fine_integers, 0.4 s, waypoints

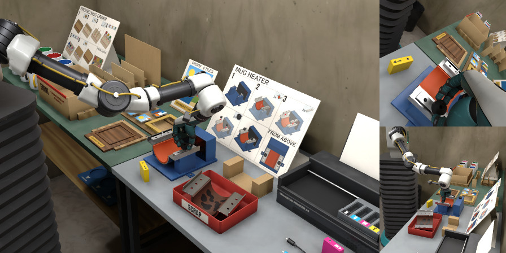R 409 -513 111, 0 0 -100, 14 99 0, 23, tips 15 26 124, 24 65 126, 6 64 125, -10 40 66, -21 39 59. Base. Camera -769 -1297 952, 74 48 -48, 54 -84 0
40945,-51312,11142,-2220,-31328,-59,2313,1509,2621,12425,2390,6462,12552,639,6408,12540,-969,4015,6599,-2135,3928,5937,0,0,0

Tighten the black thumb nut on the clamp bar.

40919,-51464,11055,-2635,-31268,-43,404,1722,4827,11822,2262,5468,12230,540,5526,12106,-967,4015,6141,-2038,3929,5624,1,9,-2
